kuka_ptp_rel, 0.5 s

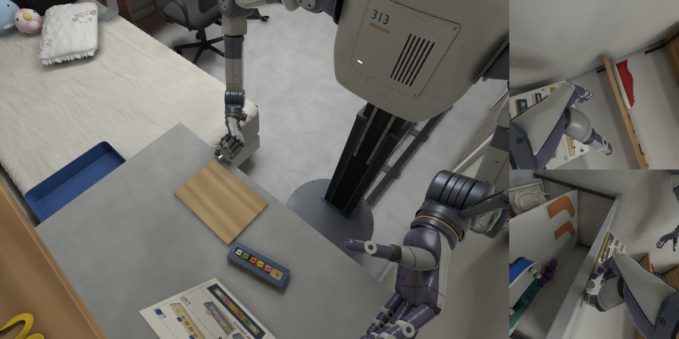R joints -16 66 -54 85 -138 -45 106, 318 -373 795, 90 -5 -42, 5 100 0, 19, tips 15 23 125, 15 71 126, 6 43 74, -10 40 66, -22 39 59. L joints 3 19 -9 142 -7 -57 131, 525 191 1257, 79 -59 14, -61 -75 26, 96, tips 15 12 123, 21 -106 124, 4 -106 125, -13 -107 122, -28 -104 102. Torso joints 838. Base. Camera 652 135 1642, -37 -38 -85, -68 73 -3

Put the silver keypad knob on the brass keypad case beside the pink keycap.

R: PTP_REL {A1 0.18, A2 -0.25, A3 -0.13, A4 -0.40, A5 -0.21, A6 -0.10, A7 0.16}
R: GRIP(8.1)
R: SET_thumb({thumb_x -0.1, thumb_y 8.0, thumb_z 0.0})
R: SET_index({index_x 0.1, index_y -6.1, index_z 0.0})
